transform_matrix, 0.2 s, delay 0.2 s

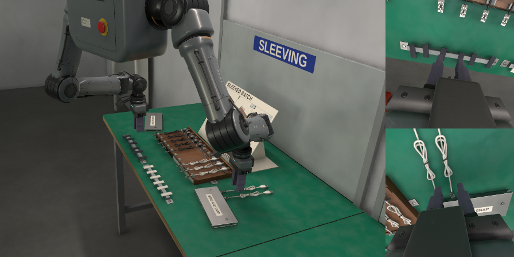R 285 -301 58, 0 0 -100, -48 -87 0, 30. L 261 264 97, 0 0 -100, -34 -94 0, 26. Base. Camera -681 -1003 809, 65 64 -41, 71 -70 4
right matrix: 0.875 -0.484 0.000 0.285 -0.484 -0.875 0.004 -0.301 -0.002 -0.004 -1.000 0.058; gripper: 0.030
left matrix: 0.940 -0.341 0.003 0.261 -0.341 -0.940 -0.001 0.264 0.003 0.000 -1.000 0.097; gripper: 0.026
base: 0.000 0.000 0.000

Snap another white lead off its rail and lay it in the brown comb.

right matrix: 0.875 -0.484 0.001 0.289 -0.484 -0.875 0.003 -0.303 -0.001 -0.003 -1.000 0.054
